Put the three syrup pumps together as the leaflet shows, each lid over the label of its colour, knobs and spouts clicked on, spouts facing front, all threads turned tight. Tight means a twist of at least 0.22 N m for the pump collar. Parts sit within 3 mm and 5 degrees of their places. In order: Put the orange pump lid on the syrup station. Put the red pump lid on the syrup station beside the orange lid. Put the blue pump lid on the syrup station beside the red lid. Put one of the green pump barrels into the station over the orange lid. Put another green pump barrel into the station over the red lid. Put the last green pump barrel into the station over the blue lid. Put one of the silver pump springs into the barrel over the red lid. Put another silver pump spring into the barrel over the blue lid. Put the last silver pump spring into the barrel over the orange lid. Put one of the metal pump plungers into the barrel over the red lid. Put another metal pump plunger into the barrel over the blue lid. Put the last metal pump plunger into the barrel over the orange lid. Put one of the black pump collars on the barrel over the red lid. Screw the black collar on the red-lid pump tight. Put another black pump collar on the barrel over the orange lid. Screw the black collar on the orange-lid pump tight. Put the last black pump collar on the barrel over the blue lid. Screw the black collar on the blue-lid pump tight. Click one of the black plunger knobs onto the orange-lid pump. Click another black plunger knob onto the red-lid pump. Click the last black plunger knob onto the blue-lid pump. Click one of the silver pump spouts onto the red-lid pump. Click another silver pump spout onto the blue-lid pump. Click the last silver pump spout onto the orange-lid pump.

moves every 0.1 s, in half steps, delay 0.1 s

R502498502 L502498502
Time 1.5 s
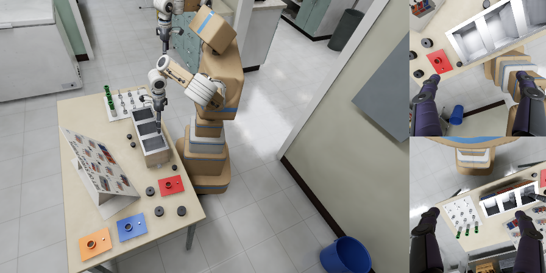C551 R467651501500600500502500400126t500426646i500574647e508606554 L467695429500600500498500600126t500575646i500426647e511617396

R504492502 L502492502e504490504
R504480504e498486498 L502480502e513466515
R504466504e500470498 L504462504e519444521
R504452504e498460496 L504448504e519434523
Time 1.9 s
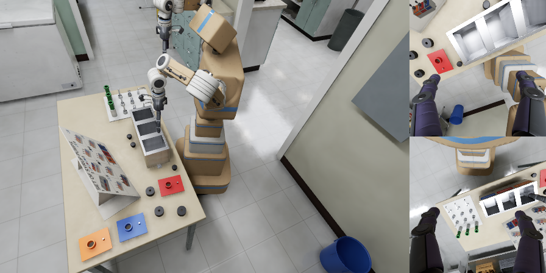C551 R467649501500600500502500400126t500426646i500574647e508604554 L467692429500600500497500600126t500575646i500426647e513614398

R504442502e496460492 L504442502e519434523
R502448502e496462494 L502448500e513440517
R502454502e498460496 L502454502e507446512
R502454502e498460496 L502454502e505446512
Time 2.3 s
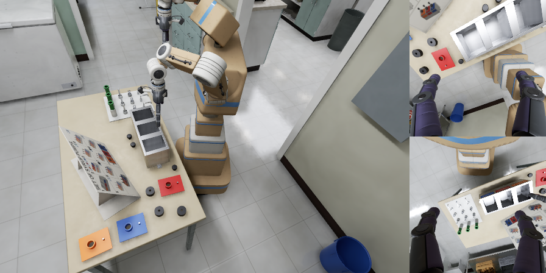C551 R468638501500600500502500400126t500426646i500574647e508596553 L467682429500600500497500600126t500575646i500426647e517601402

R502454502e498460496 L502454502e505446512
R502458504e498458498 L502456502e505448512
R502468504e498458500 L502464502e499450510
R502480502e498470502 L502478502e498466508
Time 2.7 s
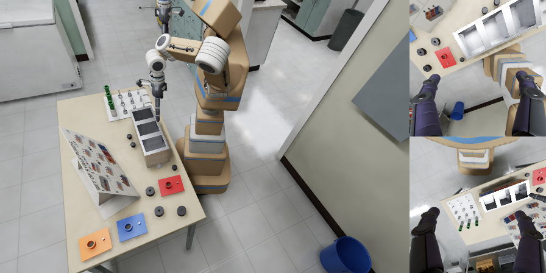C551 R467629501500600500502500400126t500426646i500574647e509584553 L467672429500600500497500600126t500575646i500426647e518587406

hold
hold
hold
R504496504
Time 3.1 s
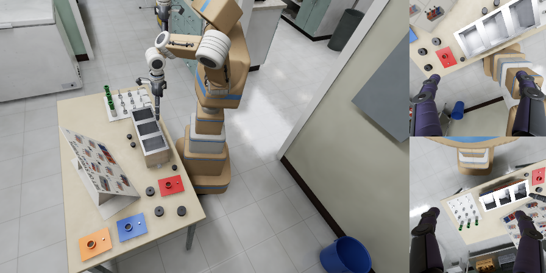C551 R467628500500600500502500400126t500426646i500574647e509583553 L467672429500600500497500600126t500575646i500426647e518585406

hold
B500501503
B501502511
B502504521
B503506531
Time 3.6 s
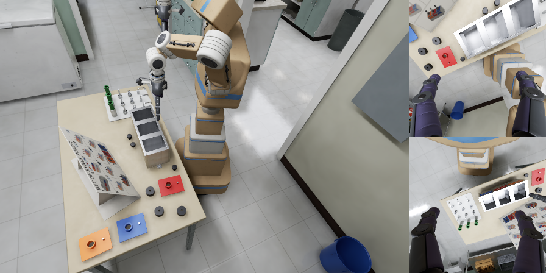C551 R467628500500600500503500400126t500426646i500574647e508583553 L468671428500600500496500600126t500575646i500426647e520585405

B503509540
B504511551
B504512558
B504513565
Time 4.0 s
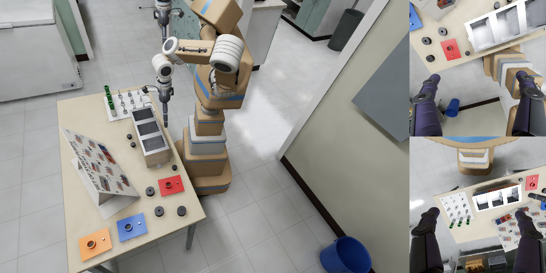C551 R469628486500600500517500401126t500426646i500574647e501583543 L479671415500600500483500599126t500575646i500426647e536585399

B505515571
B506516575
B506517581
B506517584
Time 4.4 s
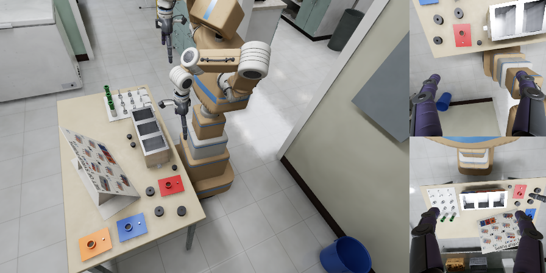C551 R473628469500600500534500406126t500426646i500574647e495583532 L496671401500600500466500594126t500575646i500426647e552585395

B505518584
B505518583
B506517582
B506516578
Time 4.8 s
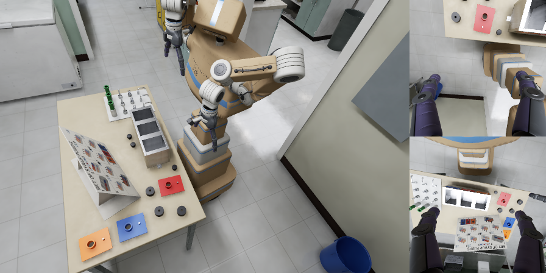C551 R486628444500600500559500419126t500426646i500574647e490583509 L527671386500600500441500581126t500575646i500426647e585585396

B505516576
B505515569
B505513563
B504511556
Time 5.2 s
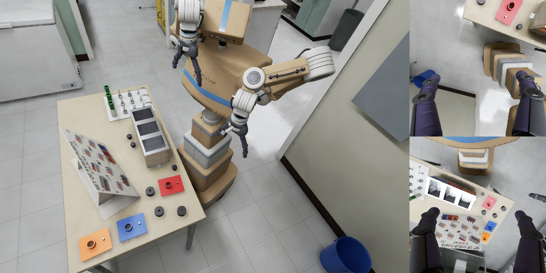C551 R498628430500600500573500432126t500426646i500574647e490583497 L550671380500600500427500568126t500575646i500426647e602585401

B503510549
B503509540
B503506529
B502504519
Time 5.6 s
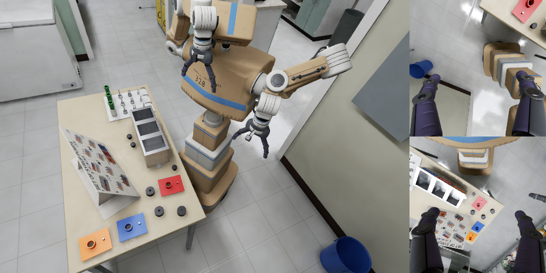C551 R511628421500600500583500444126t500426646i500574647e492583484 L569671379500600500417500556126t500575646i500426647e618585408

B500502509
B501500506
B503499511
B506498521
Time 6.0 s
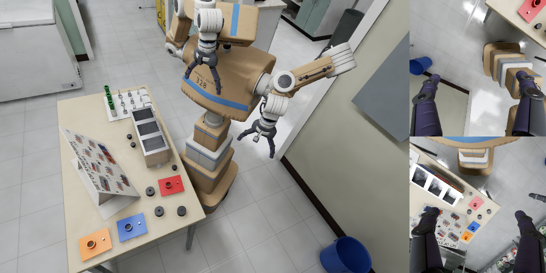C551 R513628419500600500584500446126t500426646i500574647e492583483 L572671379500600500415500553126t500575646i500426647e620585409

B509497532
B512497542
B515496550
B517496558
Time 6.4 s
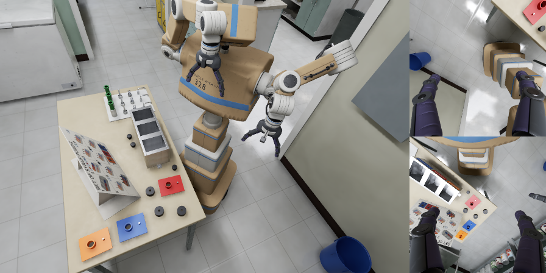C551 R516628413500600500589500455126t500426646i500574647e489583473 L580671380500600500410500544126t500575646i500426647e625585415

B519495565
B521495573
B522495577
B523495580
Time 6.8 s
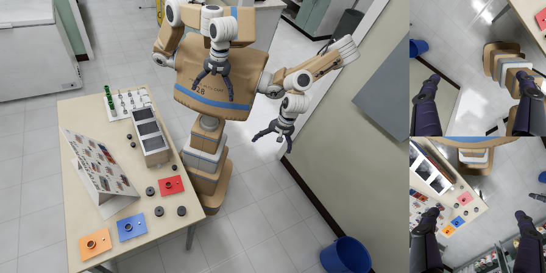C551 R525628404500600500596500474126t500426646i500574647e486583456 L593671384500600500403500526126t500575646i500426647e631585428

B524495584
B524494584
B524494584
B524495583
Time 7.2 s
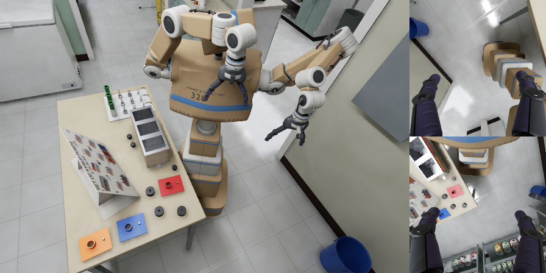C551 R538628395500600500600500498126t500426646i500574647e488583436 L609671392500600500400500502126t500575646i500426647e635585444

B523495579
B522495575
B521495571
B519496565
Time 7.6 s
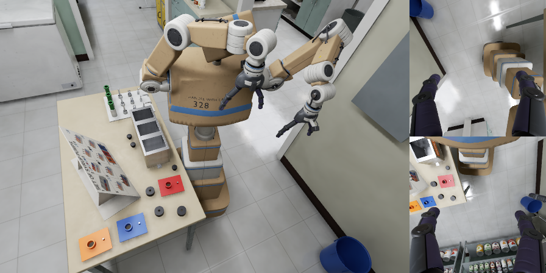C551 R552628390500600500598500520126t500426646i500574647e493583419 L622671403500600500402500479126t500575646i500426647e635585459

B517496558
B514496549
B512497541
B509498532
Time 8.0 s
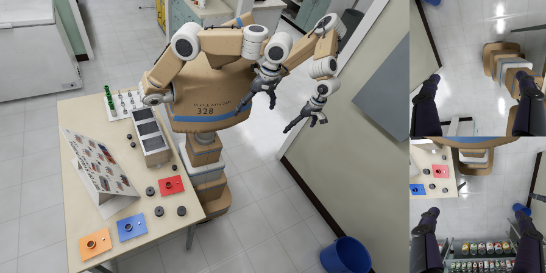C551 R561628388500600500594500534126t500426646i500574647e498583410 L629671411500600500406500465126t500575646i500426647e634585467

B506498521
B503499511
hold
hold
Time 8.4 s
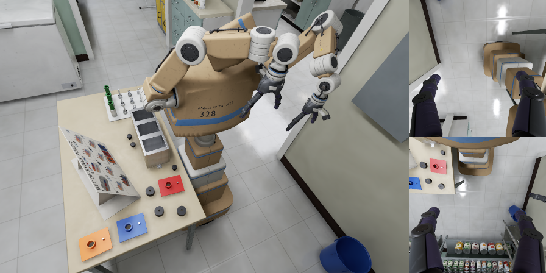C551 R565628388500600500591500541126t500426646i500574647e501583405 L631671415500600500409500459126t500575646i500426647e633585472

hold
hold
R494500500t500501500i500499500
R484508491t500512500i500488500
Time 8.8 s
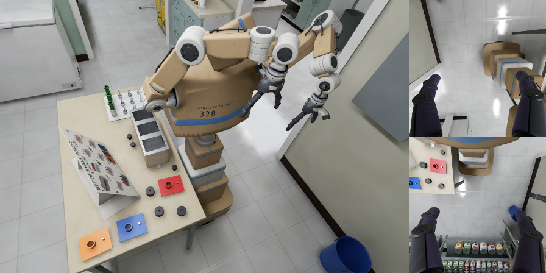C551 R565628388500600500591500541126t500426646i500574647e501583405 L631671415500600500409500459126t500575646i500426647e633585471

R471516480
R452532461t500511500i500489500
R433548448t500507499i500490499
R421556440t500506500i500489500
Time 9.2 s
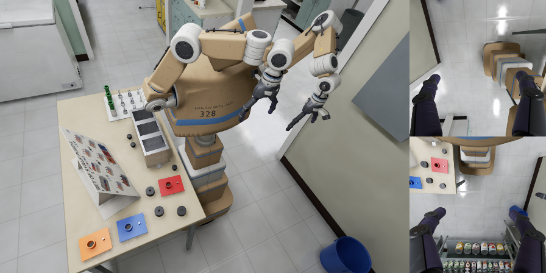C551 R560632383500600500591500541108t500437646i500562647e496580404 L631671415500600500409500459126t500575646i500426647e633585471

R419556439t500505500i500489500
R419556443t500506500i500488500e453490477
R417558445t500507500i500489500e452494467
R415558445t500508500i500489500e452498459
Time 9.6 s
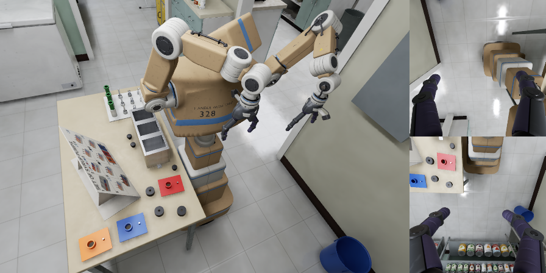C551 R545645370500600501591499541088t500444646i500549647e484576400 L631671415500600500409500459126t500575646i500426647e633585472

R413558445498498502500t500508500i500488500e451502453
R413556449t500508500i500495500e449508445
R411556449t500508500i500495500e445514439
R411558449t500508500i500497500e442522435
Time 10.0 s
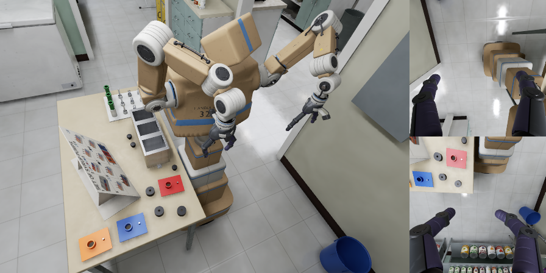C551 R525659357500600501591500542065t500455646i500537647e469578387 L631671415500600500409500459126t500575646i500426647e633585472

R411558451t500505500e440530433
R410558453t500511498i500481496e436540432
R410558453t500504500i500499500e434548434
R410558453498498500500t500513498i500484496e431556438
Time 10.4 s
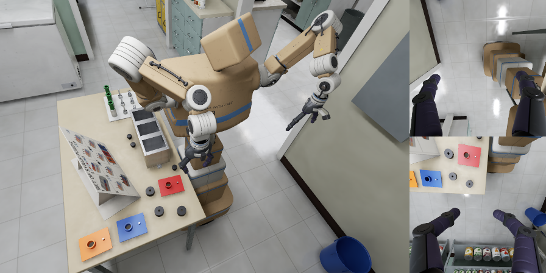C551 R507672347500600500591500542046t500465645i500528646e455586373 L631671415500600500409500459126t500575646i500426647e633585472

R410556455t500499501i500508502e429562442
R408556457i500507501e429570448
R408558457e430578454
R408558457e436574466
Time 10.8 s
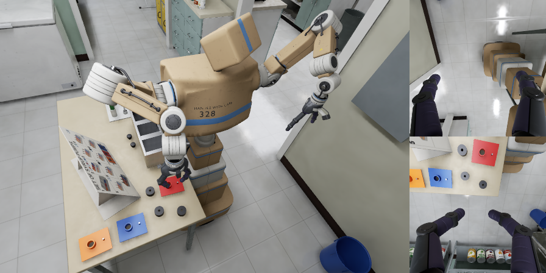C551 R488684337501600500590499543047t500467646i500531647e439600362 L631671415500600500409500459126t500575646i500426647e633585472

R408556459
R408558461
R408558461500500502500e450562493
R406558461
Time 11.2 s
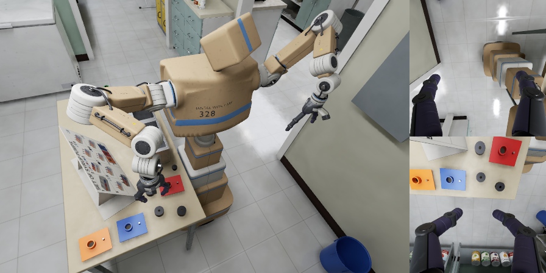C551 R472695329501600500590499543051t500466646i500534647e429609360 L631671415500600500409500459126t500575646i500426647e633585472

R406558463498500502500
R406556465e462558504
R406556465e466562502
R406556467e472560502
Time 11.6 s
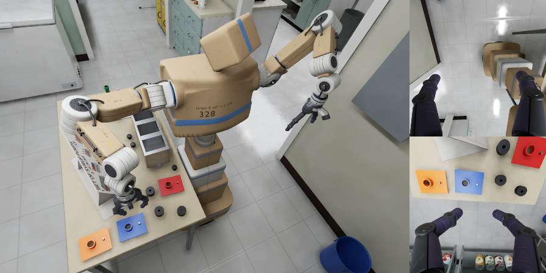C551 R450710320500600501590499544051t500466646i500534647e418626361 L631671415500600500409500459126t500575646i500426647e633585472

R404556467e478556503
R403558471e486552499
R403556471498500502500e494544496
R403556473e503540490
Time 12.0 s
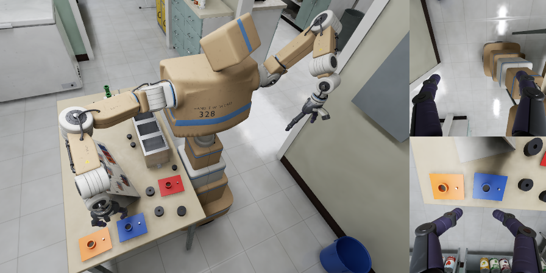C551 R430722314500600501590499544051t500466646i500534647e414636361 L631671415500600500409500459126t500575646i500426647e633585472

R403556475e509540484
R407552479e517544481
R413550483e524546473
R433538486e530538474
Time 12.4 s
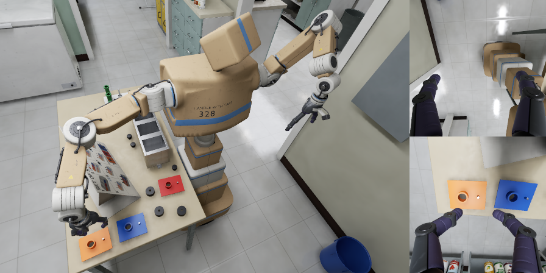C551 R413733309500600501590499545051t500466646i500534647e416642358 L631671415500600500409500459126t500575646i500426647e633585472

R459520490e527528481
R480506495e517518489
Re508510496
hold
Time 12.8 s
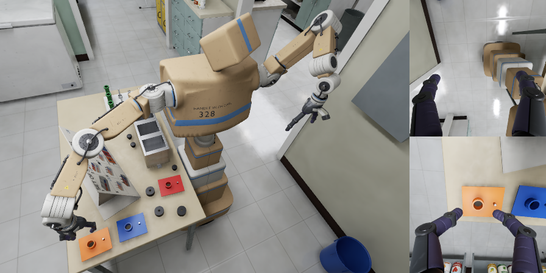C551 R402739307500600500590500544051t500466646i500534647e421649355 L631671415500600500409500459126t500575646i500426647e633585472

hold
hold
hold
R504496504
R504494506
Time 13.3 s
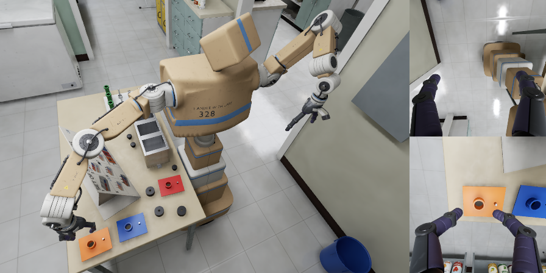C551 R402739307500600500590500544051t500466646i500534647e420649355 L631671415500600500409500459126t500575646i500426647e633585472

hold
hold
hold
R502500502 L502502502
R502512504e506526494 L502514504e498514496
